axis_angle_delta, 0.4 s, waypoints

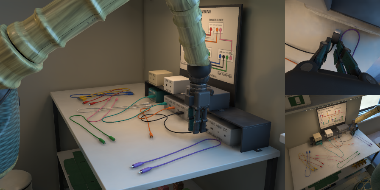R 773 -275 49, 0 0 -100, -20 -98 0, 19. Camera -18 -1038 464, 56 79 -26, 82 -58 -1

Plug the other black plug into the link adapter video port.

position: 1.9 -0.3 0.0; rotation: 0.16 -0.76 0.63 0.7; gripper: 0.0
